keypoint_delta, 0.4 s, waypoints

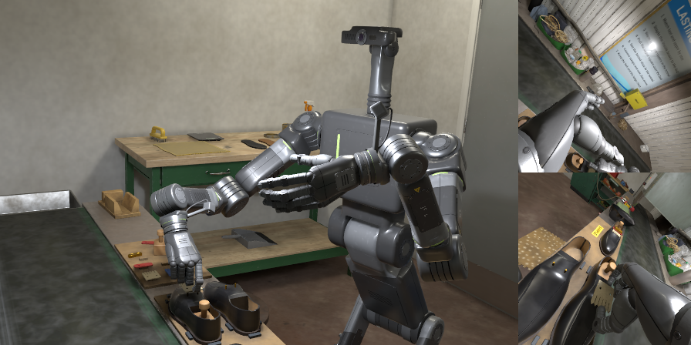R -140 602 1254, 3 100 1, 45 -1 -89, 28, tips 16 18 107, 16 76 108, 6 45 63, -10 42 56, -22 41 51. L 51 243 1002, -83 12 54, 49 -29 82, 96, tips 15 12 123, 21 -106 124, 4 -106 125, -13 -107 122, -28 -104 102. Base. Camera 688, 1 24 97, 100 -4 0

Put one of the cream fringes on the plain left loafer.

R502514501507499486493500513t500506499i501493498m500500500r500500500l501499501 L500500500 B500500500
